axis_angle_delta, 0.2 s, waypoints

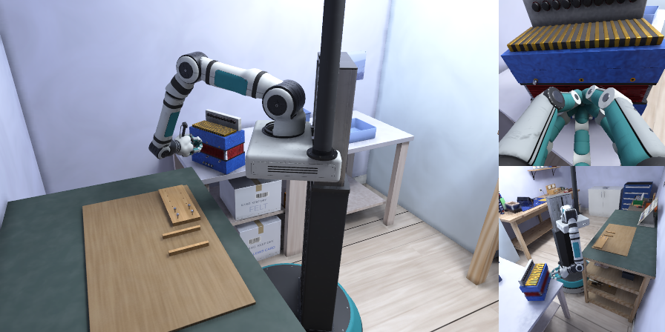R 471 -404 820, -43 -87 -26, -35 42 -84, 3, tips 0 -9 146, 9 -3 147, 6 8 147, -6 8 147, -8 -3 147. Base. Camera 38 1203 1510, 10 -89 -44, -99 -11 -1

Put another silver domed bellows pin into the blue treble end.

position: -1.0 -2.0 -0.7; rotation: -0.72 0.21 0.66 0.9; gripper: 0.0; thumb: 0.0 1.1 -0.7; index: -1.7 0.5 -1.0; middle: -1.1 -1.2 -0.9; ring: 1.1 -1.1 -0.9; little: 1.7 0.6 -1.1
base: 0.0 0.0 0.0
